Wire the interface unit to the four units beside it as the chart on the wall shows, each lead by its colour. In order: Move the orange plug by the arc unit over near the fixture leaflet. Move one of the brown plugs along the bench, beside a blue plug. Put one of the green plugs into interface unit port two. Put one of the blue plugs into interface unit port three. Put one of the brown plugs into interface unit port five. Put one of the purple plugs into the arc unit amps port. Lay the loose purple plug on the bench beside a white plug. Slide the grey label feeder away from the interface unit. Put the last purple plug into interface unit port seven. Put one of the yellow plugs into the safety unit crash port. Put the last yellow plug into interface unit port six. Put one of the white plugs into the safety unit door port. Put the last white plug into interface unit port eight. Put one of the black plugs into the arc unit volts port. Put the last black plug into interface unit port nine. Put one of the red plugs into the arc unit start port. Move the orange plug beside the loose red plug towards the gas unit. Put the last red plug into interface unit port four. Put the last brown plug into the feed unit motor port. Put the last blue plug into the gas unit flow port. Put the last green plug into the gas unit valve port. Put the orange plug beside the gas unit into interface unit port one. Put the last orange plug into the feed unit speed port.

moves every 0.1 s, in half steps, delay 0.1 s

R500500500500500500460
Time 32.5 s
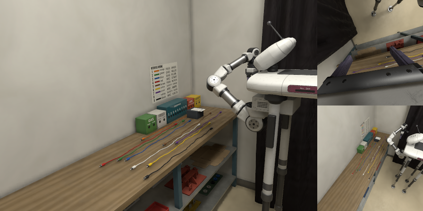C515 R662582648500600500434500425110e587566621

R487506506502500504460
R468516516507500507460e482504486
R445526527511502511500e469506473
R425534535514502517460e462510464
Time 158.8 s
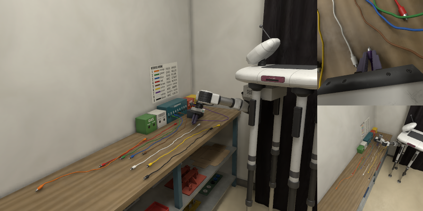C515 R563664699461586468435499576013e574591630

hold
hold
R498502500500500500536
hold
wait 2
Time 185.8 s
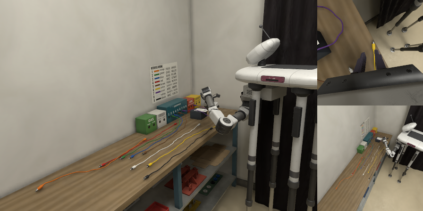C515 R605645677535591523554500416025e596629581

R502528496e506514497
R500514498e504508498
R500506500500500500500e502504498
hold
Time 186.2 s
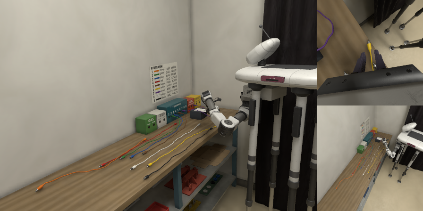C515 R605650676536591521551499414025e597631580

hold
R500500500
hold
R500502500
R505510507500502500500
R512524515
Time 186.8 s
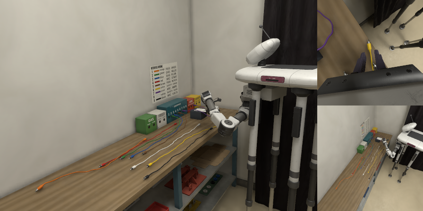C515 R605651676536591521551499414025e597631580

R511540523500504500500
R507552525502506500500
R512550517
R521540504
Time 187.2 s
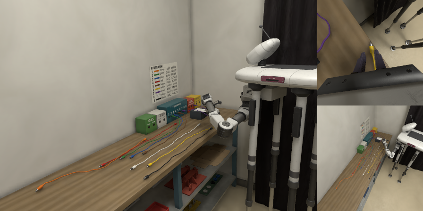C515 R608660680537591520547500412025e596637583

R518526498
R512516497
R506510497
R504506498
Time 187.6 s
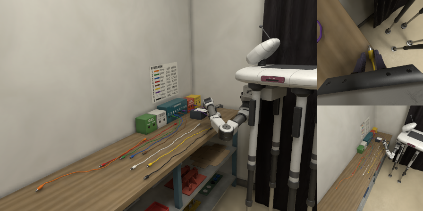C515 R611665680537591520547500412025e597640582

hold
hold
R502504500498500500475
hold
R502504500500500500500
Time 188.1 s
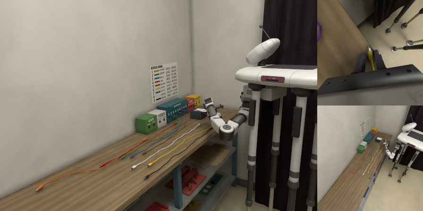C515 R611665680537591520548500412026e598640582

hold
hold
hold
R494496503
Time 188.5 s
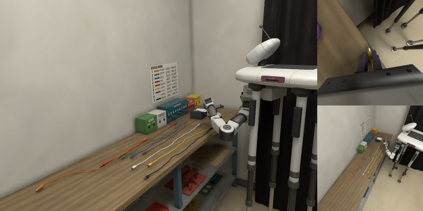C515 R611665680537591520548500412013e598640582

R483476508
R479448512500496500500
R492422515500484500500
R505410524500472500500
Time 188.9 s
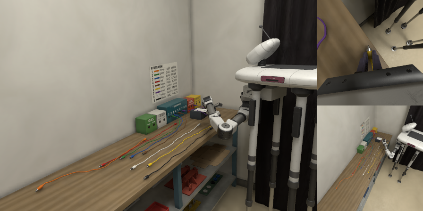C515 R609660681537591521549500413013e595636584

R504416548500464500500
R498434573502462500500
R496460589502460500500
R495482595502460500500
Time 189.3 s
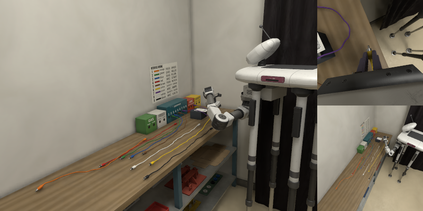C515 R609643691530591528568500427013e588622589

R495494597502460500500
R495498595502460500500
R495500593502460500500
R496500591502460502500
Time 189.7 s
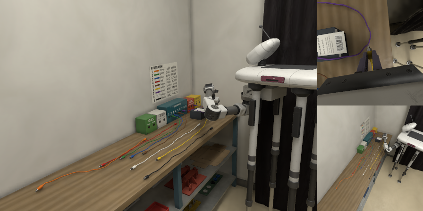C515 R608641711521591536586500449013e580610603

R496500589500460502500
R496500587500460500500
R494502587502460500500
R494502587502460502500
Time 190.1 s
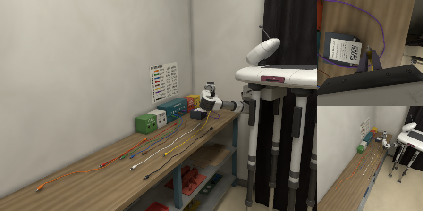C515 R607641732509591541598500479013e575595624

R496500587502460502500
R496500587502460502500e495480597
R496500587502460500500e495496599
R494502589500460500500e500500605
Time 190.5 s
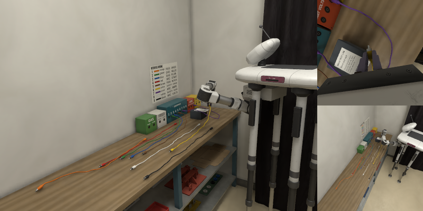C515 R606641748498591542600501504013e574589639

R494500589500460502500e504510608
R496500589500460502500e514502605
R496502591502460500500e526490604
R495502593502460500500e534488603
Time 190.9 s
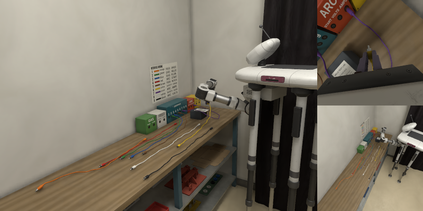C515 R605641767486591539594501533013e575590661

R495500595500460502500e540492604
R495502597500460502500
R494504601500460502500
R490514602502462500500
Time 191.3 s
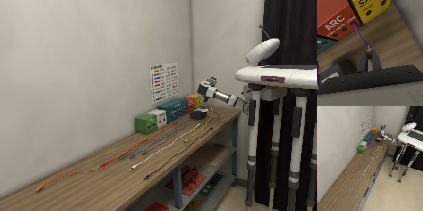C515 R605641787475591534581501559013e584588684

R485534596502464500500
R479552579500470502500
R474560551500482502500
R473552527
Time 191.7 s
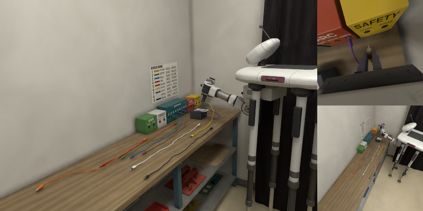C515 R601649808466591525562501578013e597595706

R478532515
R483512510
R491504505
R496502502
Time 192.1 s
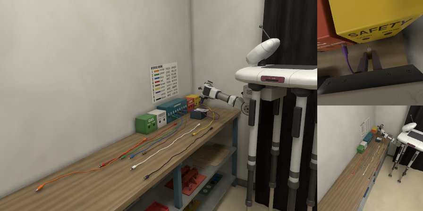C515 R597654811466590526561501579013e597598708

hold
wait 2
R498500500
R494498503
R493496505
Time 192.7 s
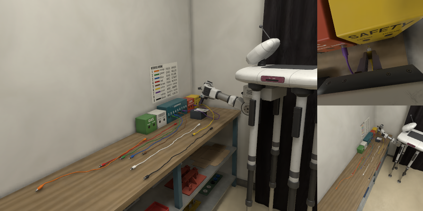C515 R597655812466590526561501579013e598599708

R491496505
R491498505
R491498507
R491498507500502500500
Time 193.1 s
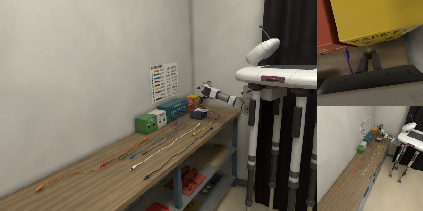C515 R595654813466590526561501579013e598599708

R491500507
R491500507
R489500507
R489500509
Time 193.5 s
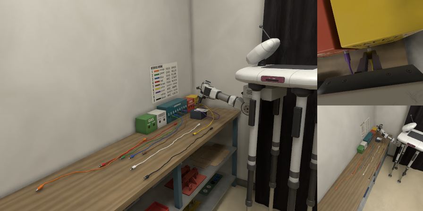C515 R593654814466591525562501579013e599599709

R487500512
R485500512
R483500514
R483500514504500502500
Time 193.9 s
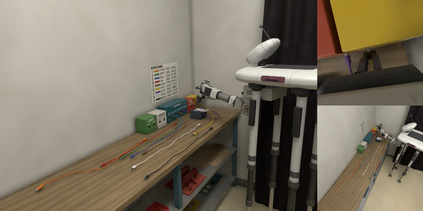C515 R592654815467591525562501579013e600600710

R500502500502500502500
hold
hold
R498500502
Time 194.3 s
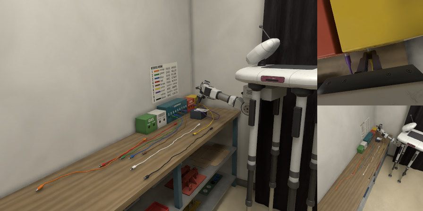C515 R592654815466591525562501579013e599600710

hold
hold
R500500500504500502500
R502500500
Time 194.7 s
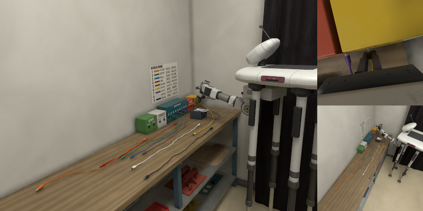C515 R592654815467591525562501579013e600600710

hold
hold
R502500498498500500514
R502500498500500500513
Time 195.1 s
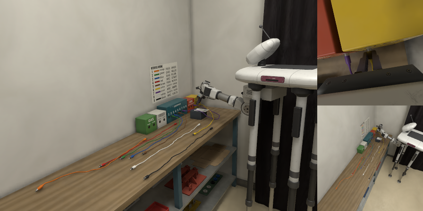C515 R592654815466590526562500579013e599600709

hold
hold
hold
hold
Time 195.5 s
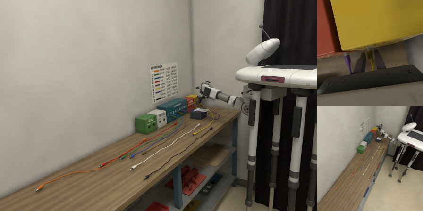C515 R592654815466590527562500579026e599600709

R502486498
R507464493
R509446473500496500500
R506442443498488500500
